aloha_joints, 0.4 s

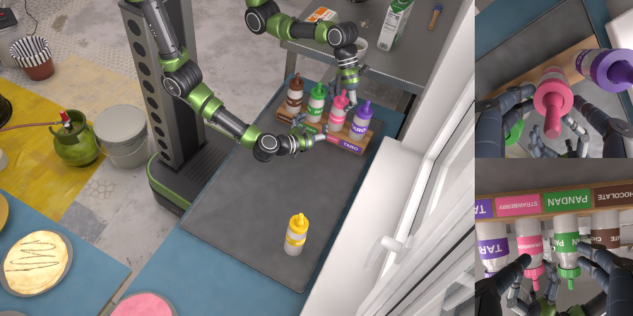R joints -2 9 65 91 -51 159, 553 15 116, -8 98 -21, -100 -8 0, 63, tips 0 -41 145, 12 39 146, -12 40 147. L joints -10 14 97 13 -73 161, 600 105 170, 1 0 -100, 87 -50 1, 49, tips 0 33 145, 12 -33 147, -12 -32 147. Torso joints 694. Base. Camera 892 -894 1137, -36 49 -79, 81 59 -1
[-0.174, 0.250, 1.701, 0.230, -1.281, 2.806, 0.39, 0.000, 0.033, 0.145, 0.012, -0.033, 0.147, -0.012, -0.032, 0.147, -0.031, 0.164, 1.133, 1.584, -0.894, 2.782, 0.50, 0.000, -0.041, 0.145, 0.012, 0.039, 0.146, -0.012, 0.040, 0.147, 0.694, 0.000, 0.000, 0.000]

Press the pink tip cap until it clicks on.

[-0.151, 0.263, 1.673, 0.343, -1.316, 2.633, 0.51, 0.000, 0.041, 0.145, 0.012, -0.040, 0.147, -0.012, -0.041, 0.147, -0.024, 0.081, 1.234, 1.570, -0.904, 2.807, 0.50, 0.000, -0.041, 0.145, 0.012, 0.039, 0.146, -0.012, 0.040, 0.147, 0.694, 0.000, 0.000, 0.000]
